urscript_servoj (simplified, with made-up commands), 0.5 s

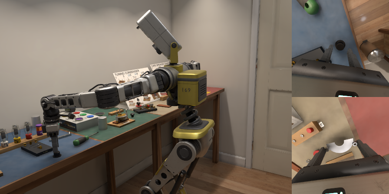R joints 74 83 -78 44 -88 86 -16, 314 -712 55, 0 0 -100, -39 -92 0, 100. L joints 73 85 -80 81 90 -83 41, 378 555 44, 0 -1 -100, -71 71 0, 46. Torso joints 345. Base. Camera -539 1303 501, 49 -84 -21, -87 -50 -4
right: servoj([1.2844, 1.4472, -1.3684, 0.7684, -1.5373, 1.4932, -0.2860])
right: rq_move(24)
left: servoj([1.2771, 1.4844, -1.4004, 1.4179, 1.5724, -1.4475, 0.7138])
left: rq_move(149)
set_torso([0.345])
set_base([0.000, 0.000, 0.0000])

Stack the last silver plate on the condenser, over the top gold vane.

right: servoj([1.4200, 1.5204, -1.2751, 0.9858, -1.6634, 1.6978, -0.1574])
right: rq_move(47)
left: servoj([1.2770, 1.4837, -1.4007, 1.4179, 1.5725, -1.4466, 0.7147])
set_base([0.000, 0.000, -0.0001])
